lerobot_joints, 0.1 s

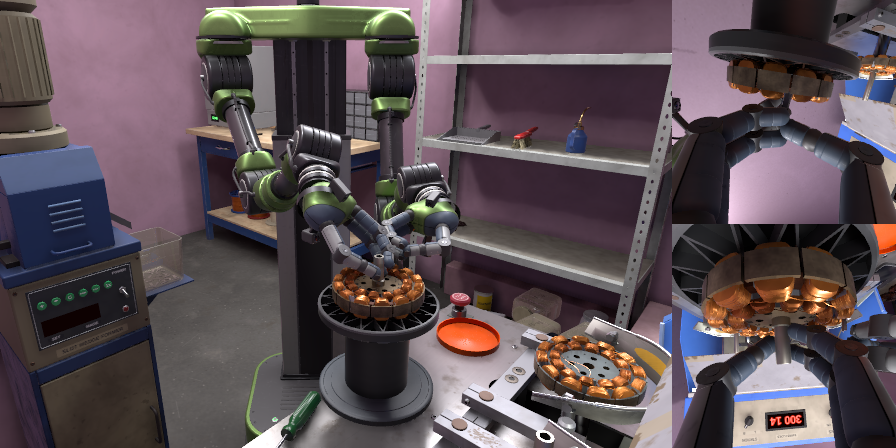R joints -24 44 78 -21 -63 -97, 798 113 202, 51 61 -61, -77 64 0, 8, tips 0 -15 146, 12 12 147, -12 9 146. L joints 0 18 108 -8 -48 -89, 753 156 202, 80 -55 -23, 56 83 -7, 0, tips 0 6 129, 12 -4 131, -12 -4 130. Torso joints 596. Camera 1413 37 480, -94 3 -33, 3 100 0
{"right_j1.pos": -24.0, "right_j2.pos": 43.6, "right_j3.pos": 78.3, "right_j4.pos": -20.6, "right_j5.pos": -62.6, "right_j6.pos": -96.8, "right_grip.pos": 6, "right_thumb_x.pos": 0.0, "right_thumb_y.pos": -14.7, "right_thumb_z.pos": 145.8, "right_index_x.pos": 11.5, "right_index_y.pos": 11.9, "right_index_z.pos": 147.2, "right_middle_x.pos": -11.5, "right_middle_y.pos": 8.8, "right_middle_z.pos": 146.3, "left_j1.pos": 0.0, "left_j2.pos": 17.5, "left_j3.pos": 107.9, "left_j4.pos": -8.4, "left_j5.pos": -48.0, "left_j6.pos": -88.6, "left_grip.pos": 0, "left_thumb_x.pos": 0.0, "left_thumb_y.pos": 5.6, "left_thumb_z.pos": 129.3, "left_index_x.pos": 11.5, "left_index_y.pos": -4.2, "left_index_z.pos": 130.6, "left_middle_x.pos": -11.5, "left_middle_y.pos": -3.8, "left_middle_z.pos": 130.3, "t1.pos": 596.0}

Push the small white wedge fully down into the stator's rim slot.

{"right_j1.pos": -24.2, "right_j2.pos": 43.4, "right_j3.pos": 78.6, "right_j4.pos": -20.6, "right_j5.pos": -62.7, "right_j6.pos": -96.8, "right_grip.pos": 0, "right_thumb_x.pos": 0.0, "right_thumb_y.pos": -5.5, "right_thumb_z.pos": 142.3, "right_index_x.pos": 11.5, "right_index_y.pos": 10.0, "right_index_z.pos": 146.9, "right_middle_x.pos": -11.5, "right_middle_y.pos": 7.5, "right_middle_z.pos": 145.7, "left_j1.pos": 2.2, "left_j2.pos": 16.7, "left_j3.pos": 104.6, "left_j4.pos": 1.3, "left_j5.pos": -36.3, "left_j6.pos": -90.7, "left_grip.pos": 0, "left_thumb_x.pos": 0.0, "left_thumb_y.pos": 4.3, "left_thumb_z.pos": 128.7, "left_index_x.pos": 11.5, "left_index_y.pos": -3.2, "left_index_z.pos": 129.8, "left_middle_x.pos": -11.5, "left_middle_y.pos": -2.2, "left_middle_z.pos": 129.4, "t1.pos": 596.0}
